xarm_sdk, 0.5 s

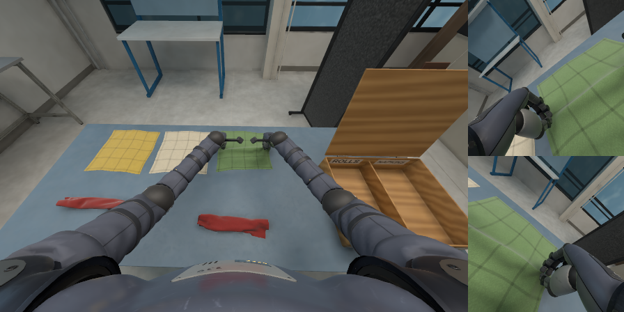R 667 -173 40, 5 0 -100, 100 -1 5, 0, tips 16 42 122, 21 56 124, 4 58 124, -12 55 121, -28 58 110. L 667 59 41, 4 0 -100, -100 1 -4, 0, tips 16 -44 122, 21 -55 124, 5 -56 125, -13 -53 122, -27 -55 109. Base. Head 0 54. Camera 123 0 715, 58 0 -81, 0 -100 0
right.set_servo_cartesian([666.5, -173.2, 40.1, 177.4, 0.1, 89.4])
right.set_gripper_position(2)
right.move_thumb(16.2, 42.0, 121.5)
right.move_index(20.9, 56.2, 123.9)
right.move_middle(4.3, 58.2, 124.3)
right.move_ring(-12.1, 54.9, 121.5)
right.move_little(-28.1, 57.6, 109.6)
left.set_servo_cartesian([666.9, 58.7, 41.0, -177.5, -0.1, -90.5])
left.set_gripper_position(0)
left.move_thumb(15.5, -43.9, 121.7)
left.move_index(21.2, -54.5, 124.2)
left.move_middle(4.5, -56.3, 124.5)
left.move_ring(-12.5, -53.2, 121.8)
left.move_little(-27.2, -55.2, 108.8)
base.move(0.0, 0.0, 0.0)
head.move(0.0, 54.3)

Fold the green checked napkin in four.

right.set_servo_cartesian([658.0, -173.5, 62.4, 177.5, 0.1, 89.4])
right.set_gripper_position(0)
right.move_thumb(16.1, 44.9, 120.6)
right.move_index(21.0, 53.1, 123.3)
right.move_middle(4.3, 57.0, 124.3)
right.move_ring(-12.1, 53.5, 121.4)
right.move_little(-27.8, 56.4, 109.6)
left.set_servo_cartesian([658.6, 58.7, 61.9, -177.6, -0.1, -90.5])
left.move_thumb(15.8, -48.9, 121.6)
left.move_index(20.3, -48.4, 124.0)
left.move_middle(3.7, -50.4, 123.8)
left.move_ring(-12.5, -51.2, 121.8)
left.move_little(-27.2, -53.2, 108.8)
base.move(0.2, 0.0, 0.0)
head.move(-0.1, 54.3)
